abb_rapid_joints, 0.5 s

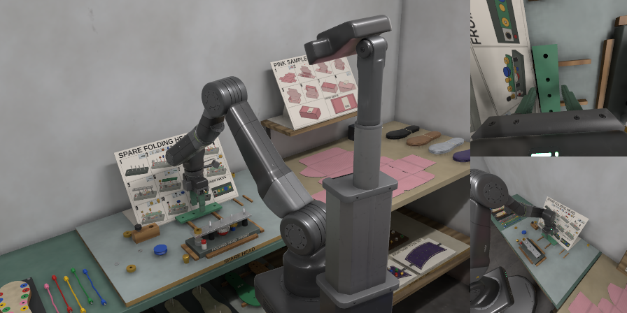R joints -22 49 76 0 55 102, 601 153 865, 0 0 -100, -98 -19 0, 52. Torso joints 440. Base. Camera -876 551 1699, 86 -33 -39, -38 -92 -7
MoveAbsJ [-22.5,49.3,76.1,-0.1,54.7,101.7], vmax, fine, tool0;
g_MoveTo 51.6;
Set_torso [440.2];
Set_base [0.0,0.0,0.0];

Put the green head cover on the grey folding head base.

MoveAbsJ [-22.5,51.2,76.7,-0.1,52.3,101.8], vmax, fine, tool0;
Set_base [0.2,-0.1,0.0];
